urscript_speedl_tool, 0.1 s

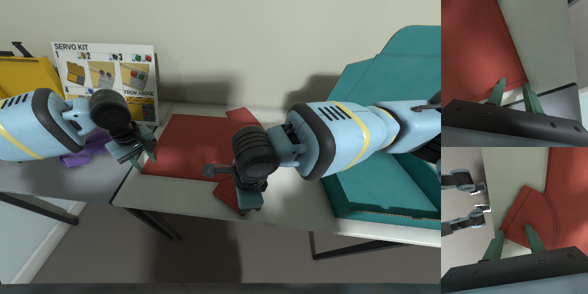R 59 405 159, 1 100 -1, -8 1 100, 44. L -246 400 280, -1 100 1, -68 0 -74, 36. Base. Head 0 49. Camera 425, 0 75 66, 100 0 0

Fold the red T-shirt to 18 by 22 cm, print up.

speedl(in_tool([0.000, 0.000, 0.010, 0.00, 0.00, 0.00]), a=5) # right
rq_move(153) # right
speedl(in_tool([0.000, 0.000, 0.010, 0.00, 0.00, 0.00]), a=5) # left
rq_move(171) # left
set_base([0.000, 0.000, 0.00])
set_head([0.00, 0.00])
